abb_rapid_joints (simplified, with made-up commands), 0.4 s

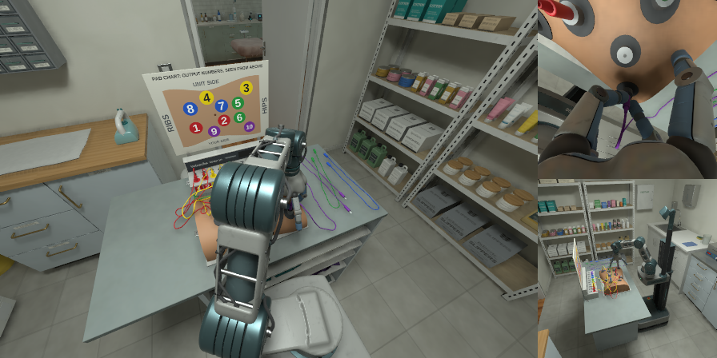R joints -76 112 21 93 15 69 50, 385 -103 999, -10 -4 -99, -17 -98 5, 4, tips 0 -10 156, 97 0 156, 0 13 157, -97 0 156. Torso joints 595. Base. Camera 14 133 1569, 65 -27 -71, -38 -93 0
MoveAbsJ [-75.8,112.4,20.7,92.8,14.5,69.2,49.6], v10, fine, tool0;
g_MoveTo 3.9;
Set_thumb [0.0,-10.2,155.7];
Set_index [97.1,0.0,155.5];
Set_middle [0.0,12.7,156.9];
Set_ring [-97.2,0.0,155.5];
Set_torso [594.5];
Set_base [0.0,0.0,0.0];

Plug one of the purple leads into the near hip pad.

MoveAbsJ [-75.5,112.4,20.6,93.3,14.5,69.2,49.5], v10, fine, tool0;
g_MoveTo 0.0;
Set_thumb [0.0,11.5,142.0];
Set_index [97.2,0.0,155.5];
Set_middle [0.0,-22.1,132.0];
Set_ring [-97.3,0.0,155.5];
Set_torso [593.7];
